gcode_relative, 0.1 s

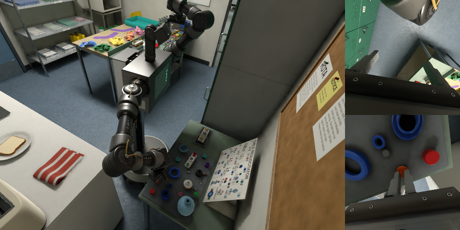R 314 -436 780, 0 0 -100, -34 -94 0, 11. L 75 380 1361, -6 14 -99, -99 -12 4, 110. Base. Camera 484 -893 1807, -19 69 -69, 93 35 9

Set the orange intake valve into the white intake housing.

T1 G91 G1 X6.0 Y14.2 Z7.0 A0.0 B0.0 C0.0 S7.8
